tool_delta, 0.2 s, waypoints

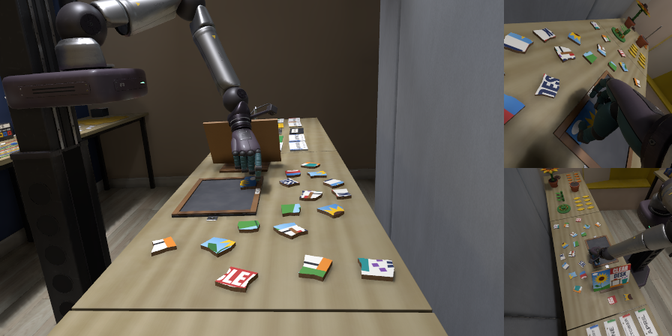R -12 289 921, 3 100 1, 18 1 -98, 37, tips 15 12 113, 16 83 114, 6 44 74, -10 40 66, -22 39 60. Base. Camera 319, -2 27 96, 100 7 0

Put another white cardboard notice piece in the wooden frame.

R539480499503508447501t500499500i500500500m500500500r500500500l500500500 B500500500
